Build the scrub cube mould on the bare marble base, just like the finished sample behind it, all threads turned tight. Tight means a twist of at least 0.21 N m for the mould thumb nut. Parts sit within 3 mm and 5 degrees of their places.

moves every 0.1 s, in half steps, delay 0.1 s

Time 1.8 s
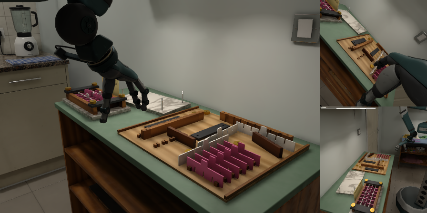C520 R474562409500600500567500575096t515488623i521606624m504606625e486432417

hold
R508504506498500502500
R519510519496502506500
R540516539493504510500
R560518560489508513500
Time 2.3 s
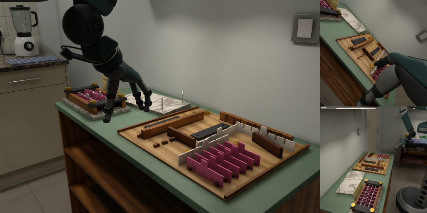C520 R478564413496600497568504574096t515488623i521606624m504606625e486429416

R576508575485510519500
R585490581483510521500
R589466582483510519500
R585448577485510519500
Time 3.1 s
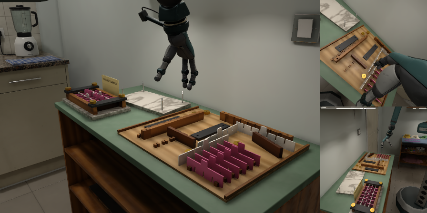C520 R509546442468592479571538559096t515488623i521606624m504606625e481407406

R548394535487508515500
R542388529487508513500
R535384522487508513500
R527382516487506513500
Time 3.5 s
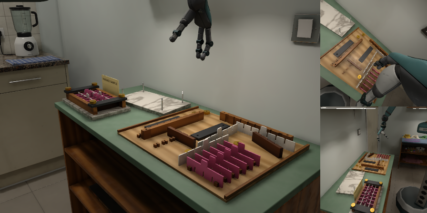C520 R517523448458587473570550551096t515488623i521606624m504606625e478399401

R521386509489506511500
R518392505489506511500
R510412501491506509500
R506436500494504506500
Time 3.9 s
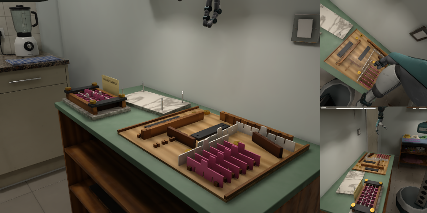C520 R521500449451581469568558544096t515488623i521606624m504606625e475394397

R502464500496502504500
R500486500
hold
hold
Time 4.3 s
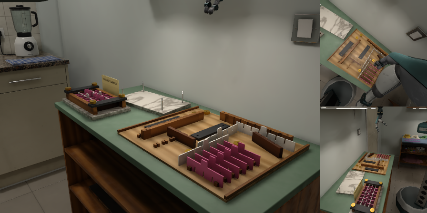C520 R521495450449580468568560542096t515488623i521606624m504606625e475393397

Rt504500500i500499500m500499500
Rt517508501m500485501
Rt517518502i501486503m500482501
Rt513532503i502482504m499486502
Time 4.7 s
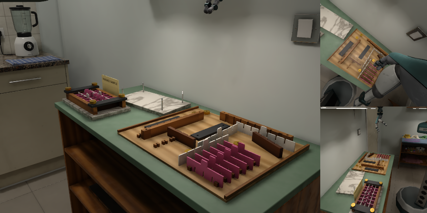C520 R521496450449580468568560542087t529495624i521602625m504594626e475393397

Rt507533500i503482503m499483498
Rt505534496i502482501m500483497
Rt505533492i501482500m500483497
Rt504530489i500482498m501484495
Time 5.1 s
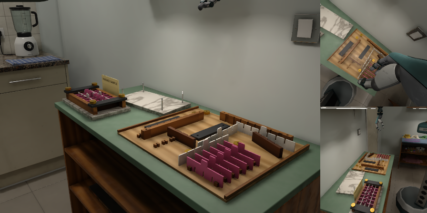C520 R521496450449580468568560542024t537536622i524577628m504574624e475393397

Rt503526488i499483497m501485494
Rt502517491i498483496m501485493
Rt502509495i497484495m500487495
Rt502503498i497484494m500489496
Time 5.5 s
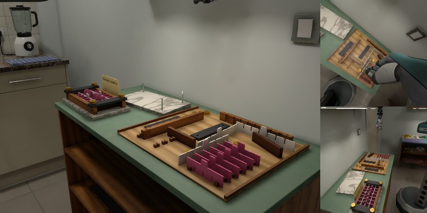C520 R521496450449580468568560542000t540562611i522555624m504556617e475393397

Rt502501499i498485493m500489496
Ri499488493m501489495
R500504500t502500499i499492494m501491495
R500512500t502500499i499495495e500512500
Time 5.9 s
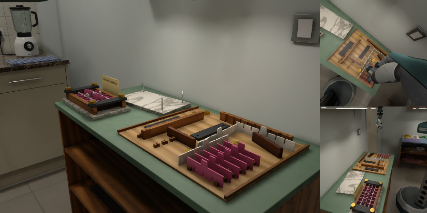C520 R521496450449580468568560542000t543563610i520539615m505542611e475393397

R500522500t502500499i499496495e500524500
R500532498i500497496e498534498
R500538500t501500500i500497496e498540498
R500546500i500497495e500546500
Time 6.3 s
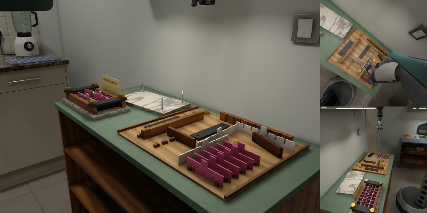C520 R521502449449580468568560542000t545563609i520535610m505540610e475400397

R500552500e502548502
R500556498i499498496e504548502
R500550498i499498496e502544502
R500542500i500499496e500542500
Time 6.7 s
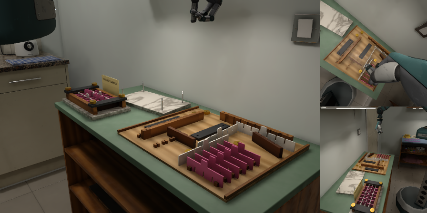C520 R521513449449580468568560542000t545563609i519532604m505540610e475410397

R500542500i500499496e500542500
R500540500i500499496e500542500
R500542500i500499495e500542500
R500540500i500499495e498542500
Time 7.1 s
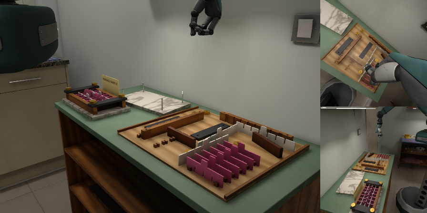C520 R521522450449580468568560542000t545563609i519530599m505540610e475419397

R500542500i500499495e500542500
R500542500i500500495e500542500
R500540500t499500500i500500495e500542500
R500542500i500500495e500542500
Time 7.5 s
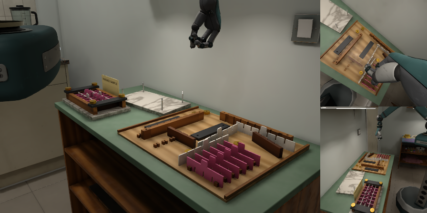C520 R521531450449580468568560542000t545563609i519529592m505540610e475427397

R500542498t499500500i500500495e500542500
R500540498i500500495e500540498
R500540500t501500500i500500495e500540500
R500540500i500501495e500540500
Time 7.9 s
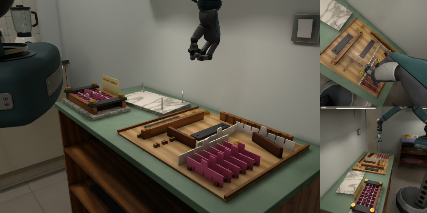C520 R521540449449580468568560542000t544563609i519530585m505540610e475436397

R500542500i500501496e500542500
R500540500i500501496e500542500
R500540500i500501496e498540500
R500538500i500502496e498540500
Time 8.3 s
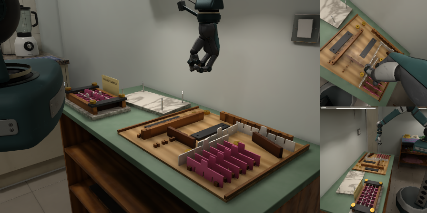C520 R521548450449580468568560542000t545563609i519531580m505540610e475445397

R500542500i500502496e500542500
R500542500t500500499i500502496e500542500
R500542498i500502495e500540500
R500538498e498538498
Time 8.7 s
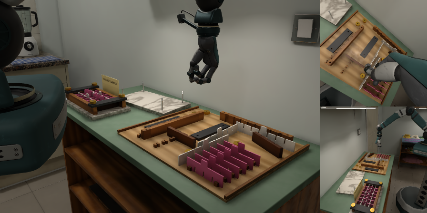C520 R521557450449580468568560542000t545563608i519533575m505540610e475453397

R500534500i501502496e498538498
R500526500t500501500i501502496e496536496
R500518500i501502496e496526498
R500510500i500502496
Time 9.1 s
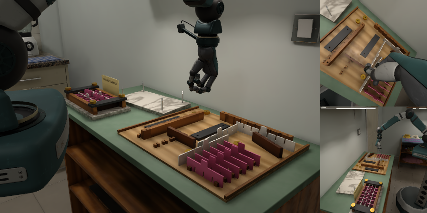C520 R521562449449580468568560542000t545564608i520536572m505540610e475459397

R500504500i500502496
Ri501502496
Ri501502496
Ri501503496
hold
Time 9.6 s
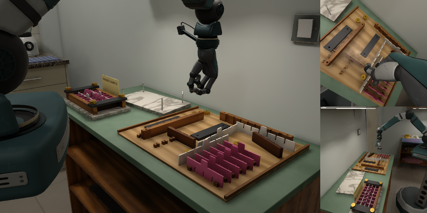C520 R521563449449580468568560542000t545564608i520539567m505540610e475461397

Ri500503497 B494500500
B481500500
Ri500501499 B465500501
B453500501
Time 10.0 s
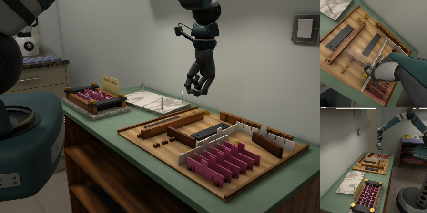C520 R515563448449580468568561542000t545564608i520542564m505540610e468461395

B446500501
B446500501
B452500501
B464500501
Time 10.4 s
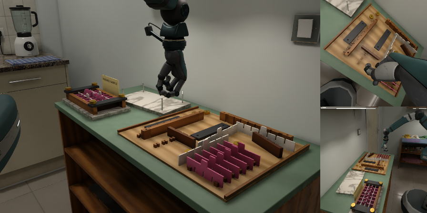C520 R492563443449580468568560543000t545564608i520542564m505540610e447461390

B479500500
B493500504
B500500514
B501500528
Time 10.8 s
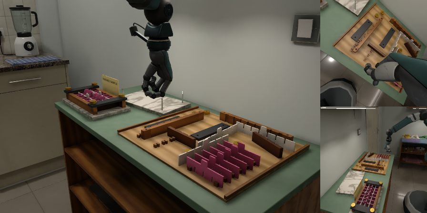C520 R486563443449580467567560544000t545564608i520542564m505540610e441461390

R496498502 B501500542
B500500555
R498500502500498500500 B500500565
B500500572
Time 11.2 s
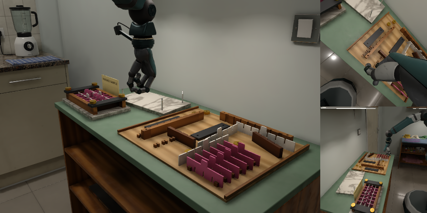C520 R470563457455580460559560553000t545564608i520542564m505540610e433461398

B500500575
B500500577
B500500576
R500500500 B500500572
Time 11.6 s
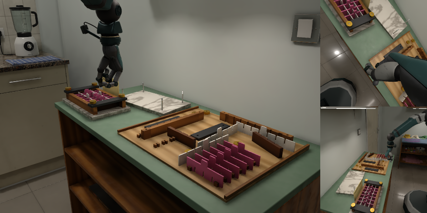C520 R443563474465580451546560565000t545564608i520542564m505540610e420461407

B500500565
B500500555
R502500498 B500500543
B500500530
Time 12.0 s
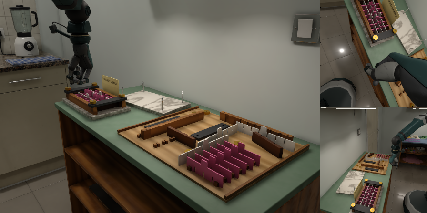C520 R420563481474580446535560572000t545564608i520542564m505540610e409461412

B500500516
R504500500 B504500505
B514500500
B527500499
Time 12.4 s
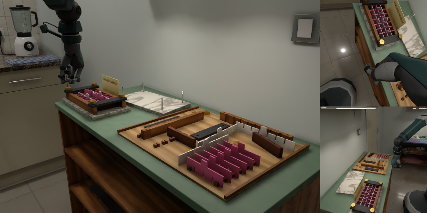C520 R418563484476580445533560573000t545564608i520542564m505540610e409461415

B540500500
B550500500
B559500500
B563500500
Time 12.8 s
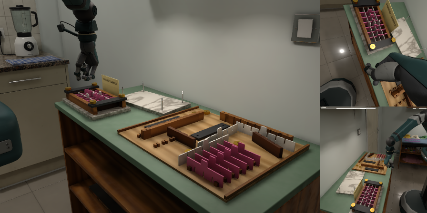C520 R431563498475580445533560573000t545564608i520542564m505540610e422461429

B565500501
B563500501
B559500501
B551500501
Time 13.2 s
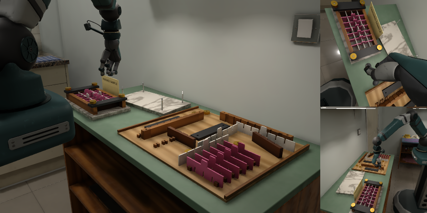C520 R449563518475580445533560573000t545564608i520542564m505540610e439461448

B541500500
B528500500
B514500500
B504500495
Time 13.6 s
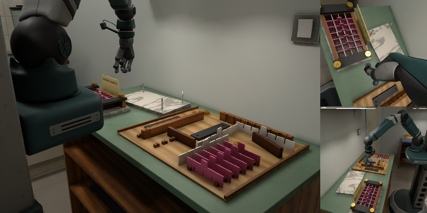C520 R458563527475580445532560573000t545564608i520542564m505540610e448461458

B500500484
B499500469
R506502500500502500500 B500500454
R504500498 B500500442
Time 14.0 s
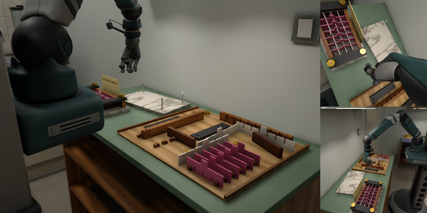C520 R468563524471580447538560570000t545564608i520542564m505540610e454461455

B500500433
R502500498 B499500427
B500500424
B500500425
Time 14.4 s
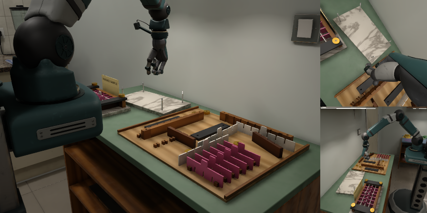C520 R496563512461580454552560560000t545564608i520542564m505540610e467461448

B500500429
B500500435
R498498500 B500500446
B500500458
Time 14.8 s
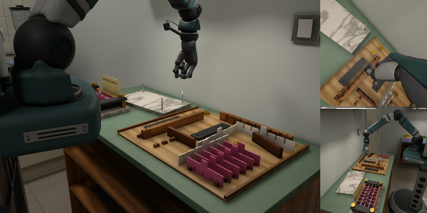C520 R516563498453580462562560551000t545564608i520542564m505540610e476461441

B500500472
R498500502 B500500487
R498500504
hold
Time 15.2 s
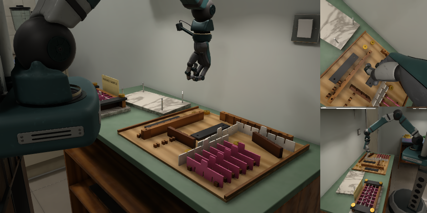C520 R523563492451580465565560546000t545564608i520542564m505540610e480461436

R498500500
hold
hold
hold
Rt498500500
